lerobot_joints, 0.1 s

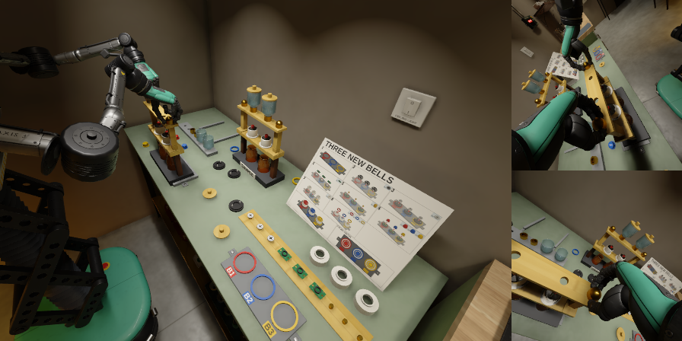R joints 64 22 -66 100 30 -92 68, 521 -5 1049, 1 1 -100, 100 -7 1, 20, tips 14 29 124, 24 64 125, 7 64 125, -10 40 58, -21 40 53. L joints 57 47 -45 81 95 -84 -58, 518 225 1050, 1 1 -100, -14 99 0, 19, tips 16 -29 124, 24 -63 125, 6 -65 125, -10 -41 57, -22 -40 52. Torso joints 361. Base. Camera 305 -808 1443, 48 61 -62, 80 -59 4
{"right_j1.pos": 64.1, "right_j2.pos": 21.6, "right_j3.pos": -66.1, "right_j4.pos": 99.6, "right_j5.pos": 30.3, "right_j6.pos": -92.2, "right_j7.pos": 67.9, "right_grip.pos": 21, "right_thumb_x.pos": 14.4, "right_thumb_y.pos": 29.1, "right_thumb_z.pos": 124.2, "right_index_x.pos": 23.7, "right_index_y.pos": 64.0, "right_index_z.pos": 125.0, "right_middle_x.pos": 6.6, "right_middle_y.pos": 64.3, "right_middle_z.pos": 125.2, "right_ring_x.pos": -9.7, "right_ring_y.pos": 39.9, "right_ring_z.pos": 58.4, "right_little_x.pos": -21.4, "right_little_y.pos": 39.7, "right_little_z.pos": 52.9, "left_j1.pos": 57.2, "left_j2.pos": 47.4, "left_j3.pos": -44.6, "left_j4.pos": 81.2, "left_j5.pos": 95.4, "left_j6.pos": -83.7, "left_j7.pos": -58.5, "left_grip.pos": 20, "left_thumb_x.pos": 15.7, "left_thumb_y.pos": -29.4, "left_thumb_z.pos": 123.9, "left_index_x.pos": 23.9, "left_index_y.pos": -62.7, "left_index_z.pos": 125.1, "left_middle_x.pos": 6.3, "left_middle_y.pos": -64.9, "left_middle_z.pos": 125.1, "left_ring_x.pos": -9.7, "left_ring_y.pos": -40.9, "left_ring_z.pos": 57.2, "left_little_x.pos": -21.5, "left_little_y.pos": -39.8, "left_little_z.pos": 51.9, "t1.pos": 361.1, "forward.pos": 0.0, "left.pos": 0.0, "turn_left.pos": 0.0}

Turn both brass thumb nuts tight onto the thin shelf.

{"right_j1.pos": 64.2, "right_j2.pos": 23.4, "right_j3.pos": -65.7, "right_j4.pos": 100.2, "right_j5.pos": 33.1, "right_j6.pos": -88.4, "right_j7.pos": 61.2, "right_grip.pos": 23, "right_thumb_x.pos": 14.4, "right_thumb_y.pos": 27.5, "right_thumb_z.pos": 124.3, "right_index_x.pos": 23.6, "right_index_y.pos": 65.5, "right_index_z.pos": 125.1, "right_middle_x.pos": 6.5, "right_middle_y.pos": 65.2, "right_middle_z.pos": 125.2, "right_ring_x.pos": -9.9, "right_ring_y.pos": 39.9, "right_ring_z.pos": 59.7, "right_little_x.pos": -20.4, "right_little_y.pos": 39.6, "right_little_z.pos": 53.4, "left_j1.pos": 55.4, "left_j2.pos": 49.6, "left_j3.pos": -43.8, "left_j4.pos": 85.3, "left_j5.pos": 93.5, "left_j6.pos": -79.7, "left_j7.pos": -50.9, "left_grip.pos": 22, "left_thumb_x.pos": 15.7, "left_thumb_y.pos": -28.5, "left_thumb_z.pos": 123.9, "left_index_x.pos": 23.8, "left_index_y.pos": -64.3, "left_index_z.pos": 125.1, "left_middle_x.pos": 6.3, "left_middle_y.pos": -66.4, "left_middle_z.pos": 125.1, "left_ring_x.pos": -9.7, "left_ring_y.pos": -41.0, "left_ring_z.pos": 58.4, "left_little_x.pos": -21.3, "left_little_y.pos": -39.7, "left_little_z.pos": 52.7, "t1.pos": 361.0, "forward.pos": -0.2, "left.pos": -0.1, "turn_left.pos": 0.0}
